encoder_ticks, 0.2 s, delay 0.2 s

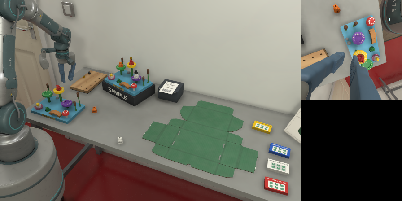R joints -12 20 113 6 52 -48, 476 117 155, -10 7 -99, -83 55 12, 21. Torso joints 134. Base. Camera -438 -874 901, 73 37 -57, 45 -89 -1
1910,2276,3329,2118,2641,1498,21,134,0,0,2048

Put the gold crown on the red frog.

1908,2397,3177,2150,2661,1683,21,134,0,0,2048
